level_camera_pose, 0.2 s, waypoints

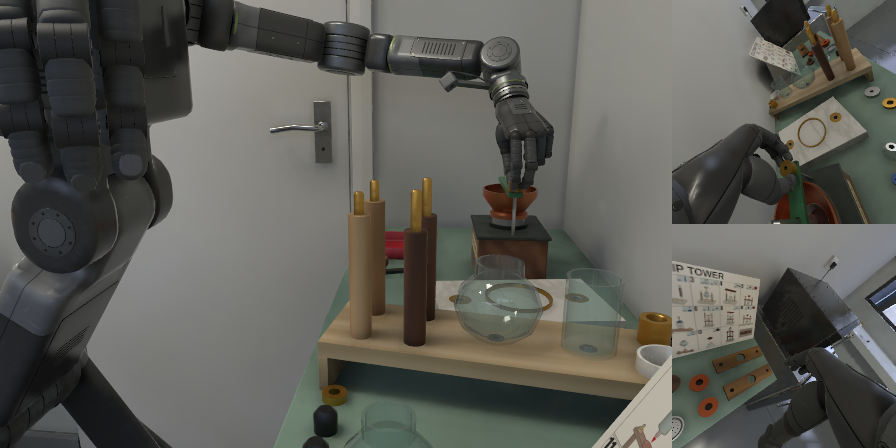R -110 29 278, 0 100 0, 36 0 -93, 96, tips 15 -12 123, 21 106 124, 4 106 125, -13 107 122, -28 104 102. L 295 191 945, 4 100 -4, -9 5 99, 16, tips 15 -32 124, 24 -63 125, 6 -63 125, -10 -40 63, -21 -40 57. Base. Camera 377, -1 26 96, 100 3 0
R473507319500600500536500407096t500500500i500500500m500500500r500500500l500500500 L574548486504600496491505599016t500500500i500500500m500500500r500500500l500500500 B500500500

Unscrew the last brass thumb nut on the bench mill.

R472507320 L574547486505600497459505591001t502482494i498509497m499509496r500500498l500500499
